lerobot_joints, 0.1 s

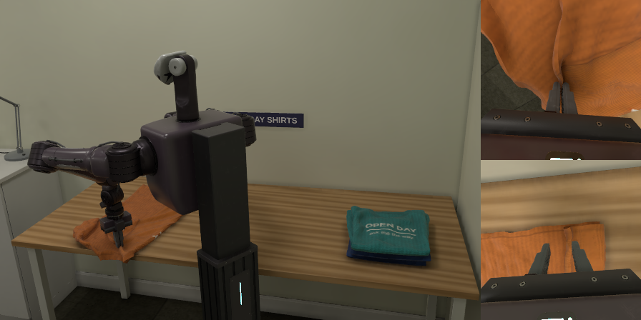R joints 82 20 -87 28 -75 -19 -30, 689 -337 116, 17 -24 -96, -82 -58 0, 35. L joints 91 33 -123 105 -57 -8 -22, 410 141 18, 1 0 -100, -3 -100 0, 3. Torso joints 722. Base. Camera -1221 793 938, 74 -58 -33, -63 -78 -5
{"right_j1.pos": 82.1, "right_j2.pos": 20.5, "right_j3.pos": -86.6, "right_j4.pos": 28.3, "right_j5.pos": -75.4, "right_j6.pos": -19.1, "right_j7.pos": -29.5, "right_grip.pos": 32, "left_j1.pos": 90.7, "left_j2.pos": 32.8, "left_j3.pos": -123.2, "left_j4.pos": 105.4, "left_j5.pos": -57.4, "left_j6.pos": -8.3, "left_j7.pos": -21.9, "left_grip.pos": 2, "t1.pos": 722.5, "forward.pos": 0.0, "left.pos": 0.0, "turn_left.pos": 0.0}

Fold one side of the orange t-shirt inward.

{"right_j1.pos": 82.1, "right_j2.pos": 20.5, "right_j3.pos": -86.6, "right_j4.pos": 28.2, "right_j5.pos": -75.4, "right_j6.pos": -19.1, "right_j7.pos": -29.5, "right_grip.pos": 32, "left_j1.pos": 90.5, "left_j2.pos": 32.3, "left_j3.pos": -123.1, "left_j4.pos": 105.2, "left_j5.pos": -57.5, "left_j6.pos": -8.3, "left_j7.pos": -21.5, "left_grip.pos": 5, "t1.pos": 722.4, "forward.pos": 0.0, "left.pos": 0.0, "turn_left.pos": 0.0}
